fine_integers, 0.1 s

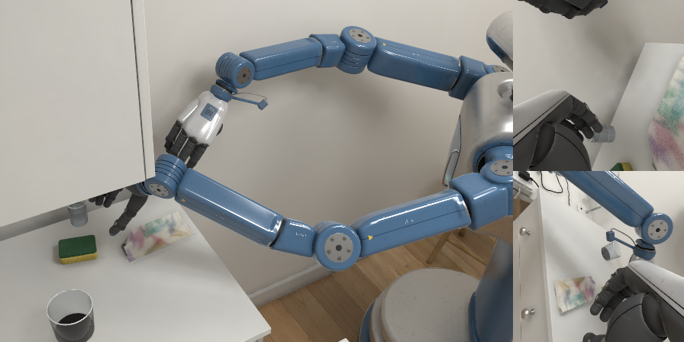R 903 286 172, 40 -3 -92, 9 100 1, 30, tips 21 40 176, 30 92 178, 6 92 178, -18 93 173, -39 96 155. L 1060 486 98, 49 29 -83, -59 80 -7, 84, tips 21 -14 177, 30 -119 178, 6 -120 177, -18 -120 173, -39 -123 155. Camera 464 1552 1206, 15 -77 -62, -97 -23 5
90320,28602,17156,1194,27301,-157,3048,2146,4041,17644,2974,9196,17811,567,9242,17776,-1759,9273,17279,-3884,9556,15477,105986,48636,9780,-8257,24132,1599,8410,2097,-1384,17657,2951,-11894,17807,561,-11954,17747,-1787,-11984,17296,-3915,-12298,15533

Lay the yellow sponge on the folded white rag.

89893,27535,19015,2827,28121,-452,3083,2137,4012,17645,2976,9176,17806,558,9274,17757,-1797,9231,17280,-3876,9561,15474,106534,49463,10253,-7980,23765,1690,8431,2104,-1432,17655,2946,-11838,17807,566,-11977,17751,-1782,-11927,17297,-3902,-12296,15534
